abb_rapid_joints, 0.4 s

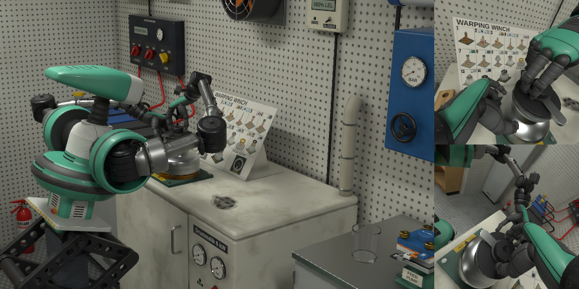R joints 116 14 -72 80 116 -81 -34, 478 103 1004, 1 -1 -100, -25 97 -1, 54, tips 15 12 125, 23 81 125, 6 81 125, -10 40 66, -21 40 59. L joints 53 95 -27 132 105 -38 53, 477 174 946, -2 -72 -70, -100 1 2, 44, tips 15 -6 124, 15 -87 125, 7 -43 74, -10 -40 66, -21 -39 60. Torso joints 124. Base. Camera -661 -1765 1595, 55 78 -29, 82 -58 0
T_ROB_R: MoveAbsJ [116.3,14.4,-72.4,80.3,116.5,-80.5,-33.8], vmax, fine, tool0;
T_ROB_R: g_MoveTo 54.2;
T_ROB_R: Set_thumb [14.8,11.9,124.5];
T_ROB_R: Set_index [23.4,81.2,125.4];
T_ROB_R: Set_middle [6.0,81.1,125.4];
T_ROB_R: Set_ring [-10.1,40.3,65.9];
T_ROB_R: Set_little [-21.4,39.6,58.7];
T_ROB_L: MoveAbsJ [52.7,95.2,-27.4,132.5,105.0,-38.2,53.1], vmax, fine, tool0;
T_ROB_L: g_MoveTo 44.4;
T_ROB_L: Set_thumb [14.7,-5.9,124.1];
T_ROB_L: Set_index [15.3,-87.2,125.1];
T_ROB_L: Set_middle [6.5,-43.5,74.2];
T_ROB_L: Set_ring [-9.5,-40.1,65.7];
T_ROB_L: Set_little [-21.3,-39.0,59.8];
Set_torso [123.6];
Set_base [0.0,0.0,0.0];

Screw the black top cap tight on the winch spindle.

T_ROB_R: MoveAbsJ [118.1,-2.9,-73.0,51.9,127.1,-107.3,-80.0], vmax, fine, tool0;
T_ROB_R: g_MoveTo 45.2;
T_ROB_R: Set_thumb [14.8,17.0,124.5];
T_ROB_R: Set_index [23.4,76.7,125.4];
T_ROB_R: Set_middle [6.0,76.1,125.4];
T_ROB_R: Set_ring [-10.2,40.2,66.0];
T_ROB_R: Set_little [-21.4,38.6,59.7];
T_ROB_L: MoveAbsJ [52.5,95.1,-27.6,132.6,104.6,-38.0,53.2], vmax, fine, tool0;
T_ROB_L: Set_thumb [14.7,-6.0,124.1];
T_ROB_L: Set_index [15.3,-87.2,125.0];
T_ROB_L: Set_middle [6.5,-43.5,74.4];
T_ROB_L: Set_ring [-9.6,-40.3,65.3];
T_ROB_L: Set_little [-20.7,-38.7,59.4];
Set_torso [125.1];
Set_base [0.0,-0.1,0.0];
